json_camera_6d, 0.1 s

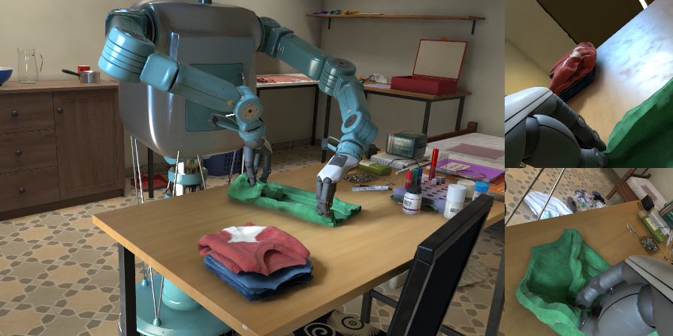R 4 35 1213, -12 98 16, 54 -7 84, 0, tips 14 46 121, 27 51 124, 4 56 124. L 170 100 1117, -12 98 16, 54 -7 84, 0, tips 16 -38 125, 22 -49 125, 6 -48 126. Base. Camera 440, 4 -96 -28
{"right": {"position": [0.004, 0.035, 1.213], "rotation": [-0.832, -0.188, 0.522, 0.541, -0.070, 0.838], "gripper": 0.000, "thumb": [0.014, 0.046, 0.121], "index": [0.027, 0.051, 0.124], "middle": [0.004, 0.056, 0.124]}, "left": {"position": [0.170, 0.100, 1.117], "rotation": [-0.833, -0.192, 0.519, 0.539, -0.071, 0.839], "gripper": 0.000, "thumb": [0.016, -0.038, 0.125], "index": [0.022, -0.049, 0.125], "middle": [0.006, -0.048, 0.126]}, "base": [0.000, 0.000, 0.000]}

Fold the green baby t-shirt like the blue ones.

{"right": {"position": [0.011, 0.027, 1.223], "rotation": [-0.797, -0.200, 0.570, 0.588, -0.039, 0.808], "gripper": 0.000, "thumb": [0.018, 0.067, 0.110], "index": [0.020, 0.039, 0.117], "middle": [0.005, 0.049, 0.121]}, "left": {"position": [0.173, 0.097, 1.120], "rotation": [-0.823, -0.196, 0.533, 0.551, -0.048, 0.833], "gripper": 0.000, "thumb": [0.019, -0.072, 0.109], "index": [0.018, -0.027, 0.114], "middle": [0.005, -0.037, 0.119]}, "base": [0.000, 0.000, 0.000]}
